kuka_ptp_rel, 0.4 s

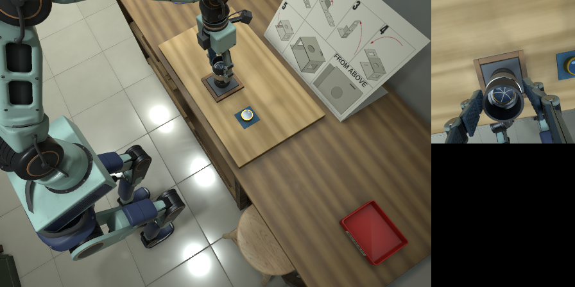R joints -12 32 -23 89 14 62 170, 561 -41 114, 0 0 -100, -8 -100 0, 67. Torso joints 269. Base. Camera 270 -472 811, 16 33 -93, 77 -63 -8

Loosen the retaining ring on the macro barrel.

PTP_REL {A1 0.15, A2 -0.03, A3 0.14, A4 0.05, A5 0.16, A6 -0.01, A7 0.18}
GRIP(26.8)
